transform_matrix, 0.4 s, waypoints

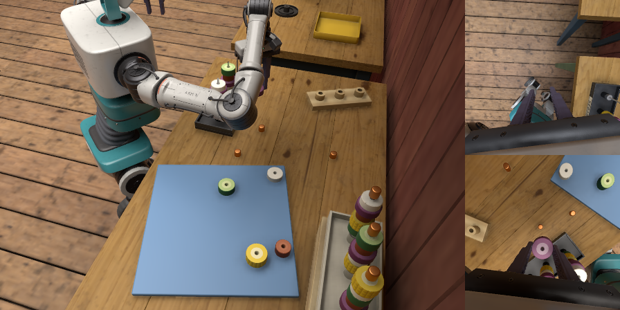R 384 -329 164, 0 0 -100, -99 17 0, 52. L 283 193 239, 1 0 -100, 79 -62 1, 40. Base. Camera -195 -1095 870, 37 57 -73, 84 -54 0
right matrix: -0.169 -0.986 0.000 0.384 -0.986 0.169 -0.001 -0.329 0.001 -0.001 -1.000 0.164; gripper: 0.052
left matrix: 0.617 0.787 0.012 0.283 0.787 -0.617 0.002 0.193 0.009 0.008 -1.000 0.239; gripper: 0.040
base: 0.000 0.000 0.000

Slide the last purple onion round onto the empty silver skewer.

right matrix: -0.184 -0.983 0.003 0.423 -0.983 0.184 0.003 -0.197 -0.004 -0.003 -1.000 0.229; gripper: 0.050
left matrix: 0.618 0.786 0.012 0.283 0.786 -0.618 0.000 0.193 0.008 0.009 -1.000 0.239
